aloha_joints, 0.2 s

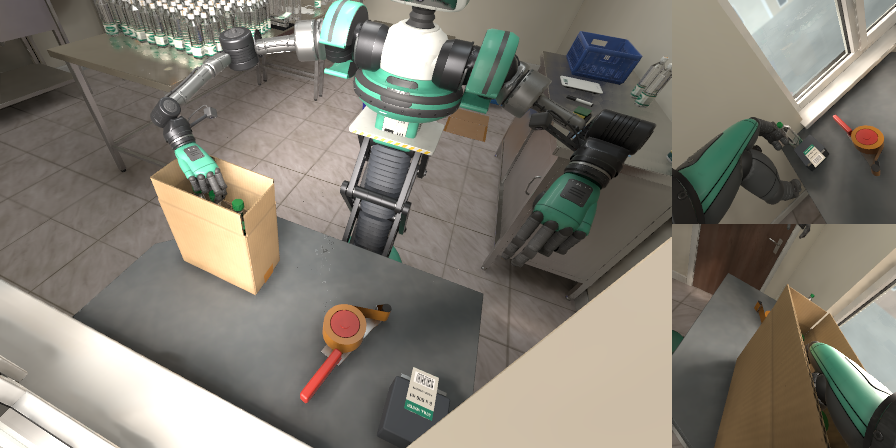R joints 66 69 -73 77 128 -64 -75, 494 -343 222, 3 15 -99, 36 92 15, 23, tips 14 26 124, 23 63 125, 5 66 126, -10 43 56, -22 41 51. L joints 45 71 -22 106 78 -70 12, 514 336 404, 11 -12 -99, -96 23 -14, 54, tips 15 -12 124, 24 -82 125, 6 -81 125, -10 -40 66, -22 -39 59. Torso joints 362. Base. Camera 973 163 792, -66 -23 -72, -40 91 8
[0.780, 1.246, -0.391, 1.848, 1.364, -1.216, 0.211, 0.56, 0.015, -0.012, 0.124, 0.024, -0.082, 0.125, 0.006, -0.081, 0.125, -0.010, -0.040, 0.066, -0.022, -0.039, 0.059, 1.148, 1.210, -1.280, 1.350, 2.231, -1.118, -1.314, 0.24, 0.014, 0.026, 0.124, 0.023, 0.063, 0.125, 0.005, 0.066, 0.126, -0.010, 0.043, 0.056, -0.022, 0.041, 0.051, 0.362, 0.000, 0.000, 0.000]

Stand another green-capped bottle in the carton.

[0.778, 1.249, -0.390, 1.851, 1.366, -1.214, 0.213, 0.57, 0.015, -0.012, 0.124, 0.024, -0.082, 0.125, 0.006, -0.081, 0.125, -0.010, -0.040, 0.066, -0.021, -0.039, 0.058, 1.146, 1.221, -1.278, 1.362, 2.233, -1.110, -1.315, 0.26, 0.014, 0.025, 0.124, 0.023, 0.064, 0.125, 0.005, 0.067, 0.126, -0.010, 0.042, 0.056, -0.021, 0.041, 0.052, 0.362, 0.000, 0.000, -0.001]
